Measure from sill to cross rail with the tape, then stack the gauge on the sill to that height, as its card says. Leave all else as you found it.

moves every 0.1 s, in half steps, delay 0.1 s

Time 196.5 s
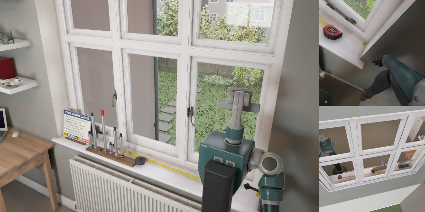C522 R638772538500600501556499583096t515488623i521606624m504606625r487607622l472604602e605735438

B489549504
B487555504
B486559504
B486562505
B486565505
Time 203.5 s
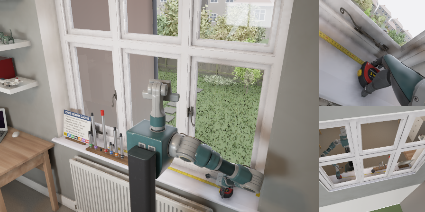C522 R606798604508599512555485582084t515497626i521595627m504598625r488598622l472601604e606706512

Rt500501500i500506498m500498500r500497500l500495502
Rt500506502i500504499l500496502
Rt500510502i500502499m500497500r500497500l500498501
Rt500508501i500501500m500497500
Rt500494498i500506498m500498500r500498500l500498501
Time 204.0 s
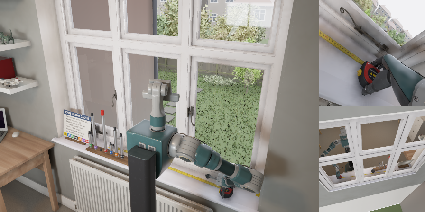C522 R606799604508599512555485582079t515501626i521595627m504595625r488595622l472595607e606706512

Rt500490498i500509498m500493500r500493500l500492502
Rt500493499r500495500l500494502
Rt500512502i500498501m500497500r500501500l500502499
Rt501529502i500487503m500496500
Rt501535499i500483503m500494499r500503500
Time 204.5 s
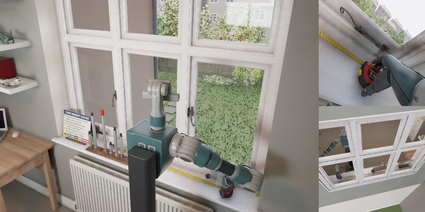C522 R606799604508599512555485582078t515501626i521600626m504589625r488592622l472591608e606706512

Ri500487502m500492499
Ri500489502m500488499r500499500
Ri500488502m500487499r500498500l500499501
hold
hold
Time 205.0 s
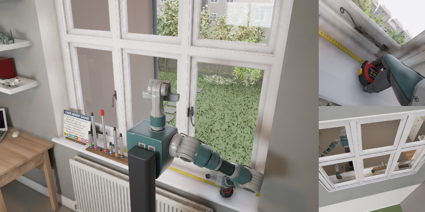C522 R606799604508599512555485582070t515507626i521594628m504591625r488592622l472594607e606706512

hold
R496484500
R496464500
R498432500t501526497i499490501m500490499e518458486
R500406498e522444480
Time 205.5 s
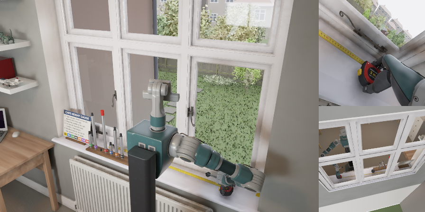C522 R606794604508599512555485582070t515506626i521593628m504590625r488592622l472593608e607705512

R498396500e520442476
R496402500t502528498i500490501r500499500
R498426500t502529497l500499500
R498452500
R498476500
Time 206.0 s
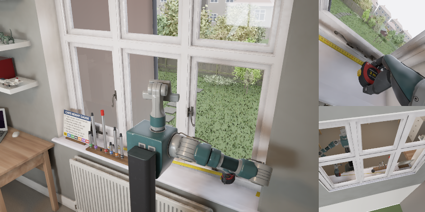C522 R606770604508599512555485582070t514505626i521593628m504589626r488591622l472592608e611692506

R498490500
hold
hold
R498484502500500498500
R500468504
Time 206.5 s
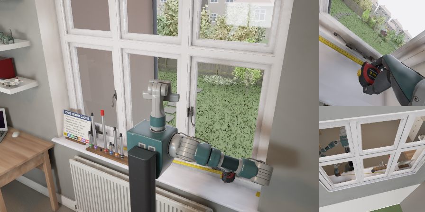C522 R606768604508599512555485582070t514505626i521593628m504589626r488591622l472592608e611690505

R502440510498498494500
R504416514494498492500
R504400516492498490500
R504392516494498488500e508464506
R504390514494498488500e508462508
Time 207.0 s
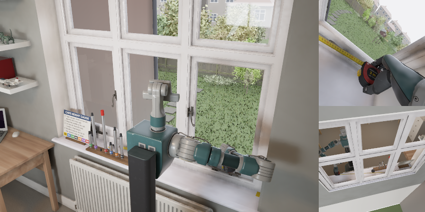C522 R608748607515599508552485584070t514505626i521593628m504589626r488591622l472592608e613685505

R504388514494498490500
R502388514492498490500
R500390514492498488500t503529497i499490500
R500390514492498488500
R502388512494498488500
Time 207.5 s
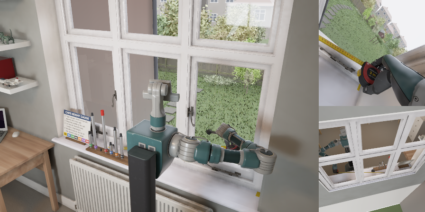C522 R610718611525597502549485586070t515505626i521593628m504589625r488591622l472592608e615677510

R502388510494498488500e504464530
R500388508492498488500e504460534
R498388510492498488500
R498390508492498486500
R498390508494498486500
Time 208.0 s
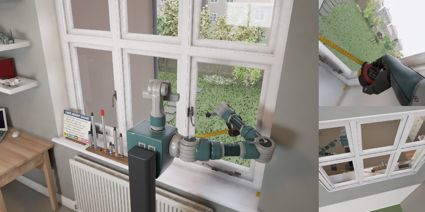C522 R611688613536593496546486588070t516505626i521593628m504589625r488591622l472592608e616667519

R498388508494498488500e496452536
R498388506492500486500e494448536
R496388506492500486500e490448540
R496390506492498486500e486446538
R496390504492498486500
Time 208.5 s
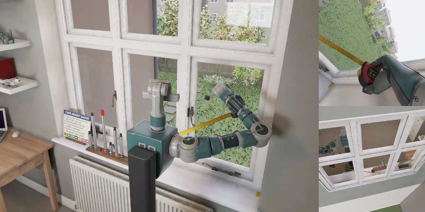C522 R612658615547588490543487589070t516505626i521593628m504589625r488591622l472592608e615654531

R496392504492498486500e480438528
R496390504492498484500e474426518
R494390502492500484500e468418510
R494398500492500484500t500530497m501491498e466422504
R494436500e478454500
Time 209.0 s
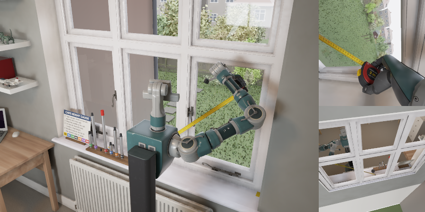C522 R612629616559579484541489591070t516505626i521593628m504589625r488591622l472592608e608635538

R496478500e494488498
hold
hold
hold
hold
